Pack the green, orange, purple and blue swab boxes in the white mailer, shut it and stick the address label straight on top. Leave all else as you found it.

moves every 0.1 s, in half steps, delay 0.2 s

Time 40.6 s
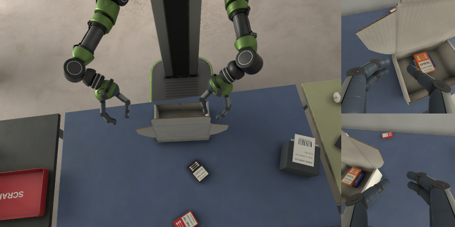C568 R440710328536564432412500453032t500475645i512524646m488526647e434659438 L531714332471570435409500541034t500526645i512475647m488474646e546659446

Ri500501500m500499500 L574468469484518508500t500501500i500499500m500501500
Ri500501500 L544478482
hold
hold
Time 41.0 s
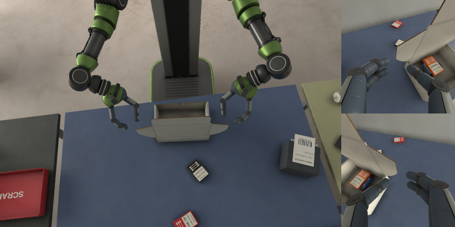C568 R445709326541563434415500447034t500474646i512525647m488525647e433659434 L542710327461563433413500550035t500526646i512475647m488475647e549659437

hold
hold
hold
hold
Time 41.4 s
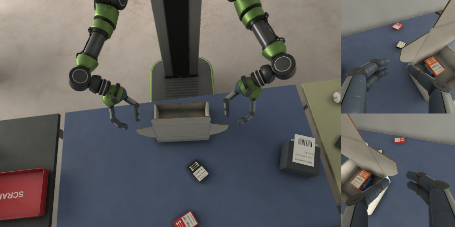C568 R445709326541563434415500447034t500474646i512525647m488525647e433659434 L543709327461563432413500550035t500527646i512475647m488475647e550659436

hold
R499500503
R497500503
hold
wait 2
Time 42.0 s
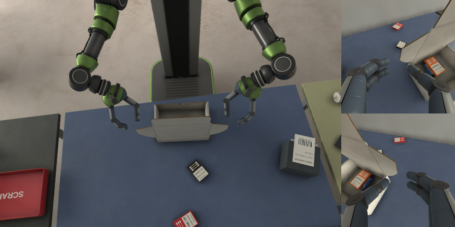C568 R445710326541563434415500447034t500474646i512525647m488525647e433659434 L543709327461563432413500550035t500527646i512475647m488475647e550659436

R506498483503490501500 L490498484502510499500
R515498465505480502500 L478498468505518496500
R531496450506474504500 L461498452507524495500
R545498448508472505500t500505500i500496500m500495500 L446500451507524495500t500496500i500505500m500504500
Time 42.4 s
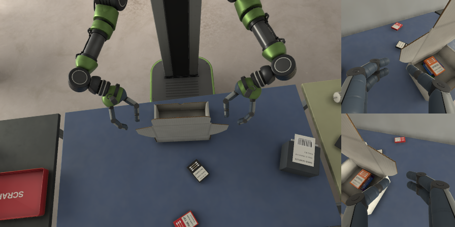C568 R446710323545564437418500442034t500474646i512525647m488525647e432658430 L541709325458564435416500555035t500527646i512475647m488475647e551658433

R555498463506480504500i500495500 L438498465505518496500t500495500m500505500
R559496481t500506500i500495500m500495500 L441498483t500495500i500506500m500505500
R544496499t500506500i500495500m500495500 L457496499t500495500i500506500m500505500
Rt500506500i500495500m500495500 Lt500495500i500506500m500505500
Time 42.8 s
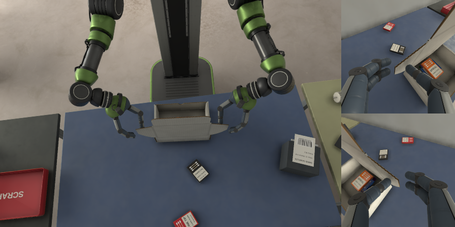C568 R454710317549567444425501434024t500479646i512520647m488520647e430656420 L532710318454567441422500562025t500522646i512480647m488480647e552657424

R510498505t500506500i500495500m500495500 L491496503t500495500i500506500m500505500
R503500503t500501500i500495500m500500499 L496498501t500495500i500506500m500505500
R503500508i500495500 L498500507t500499500i500506500m500500499
R502500516i500495500 L497500516t500501500i500506500m500499500
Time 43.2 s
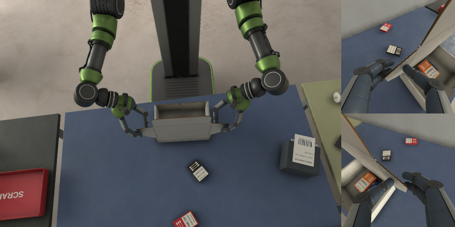C568 R456709317549567444425500434015t500484646i512515647m488518647e431656420 L530709319454567441422500562015t500517646i512487647m488483647e551657424

R500500523t500499500i500495500 L498500524i500506500
R499498528500502500500i500494500 L499500528500498500500i500506500
R502498533500512500500i500494500m500500501 L497498533500488500500t500497499i500502499m500503499
R505498538500524500500t500501499i500497499 L492498537500474500500t500492498i500503498m500506498
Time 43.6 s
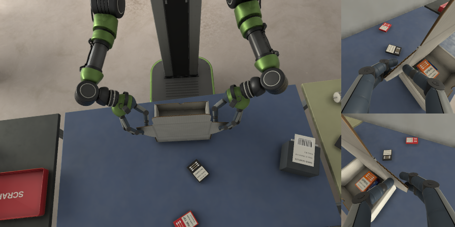C568 R457710320549567444425500434014t500483646i512509647m488519646e432657423 L529709322454567441422500562014t500518646i512493647m488482647e550657427

R512498540500536500500t500506498i500497498m500496499 L485500542500464500500t500493498
R519498542498540501500t500510496i500495497m500492497 L477498542500460500500m500506498
R530498540497542499500t500510496i500495497m500491496 L470498541498458501500t500495498i500502499m500508497
R537500538495544498500t500508497i500495497m500490496 L462500535494456502500i500503498m500509497
